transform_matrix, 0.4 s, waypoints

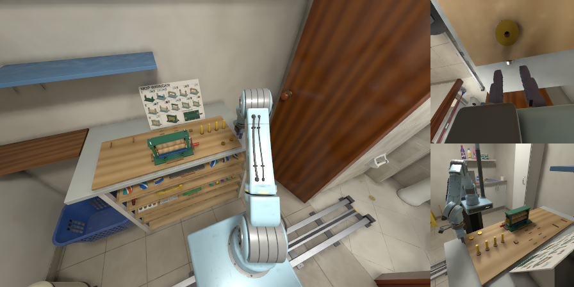R 610 -244 896, -1 0 -100, 100 1 -1, 28. Base. Camera 16 156 1544, 65 -25 -72, -35 -94 0
matrix: -0.010 1.000 -0.010 0.610 1.000 0.010 -0.002 -0.244 -0.002 -0.010 -1.000 0.896; gripper: 0.028
base: 0.000 0.000 0.000

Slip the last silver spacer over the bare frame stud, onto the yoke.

matrix: -0.010 1.000 -0.009 0.616 1.000 0.010 -0.002 -0.246 -0.002 -0.009 -1.000 0.865
